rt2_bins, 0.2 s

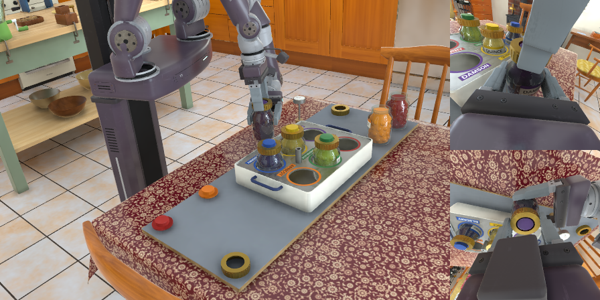R 390 -70 150, 10 1 -99, -10 99 0, 58. L 392 -73 96, 17 -97 -18, -99 -17 0, 68. Base. Camera 796 -1200 660, -38 79 -48, 92 38 -10

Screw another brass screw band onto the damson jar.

0 128 128 127 128 128 128 126 128 128 128 128 128 128 98 128 128 128
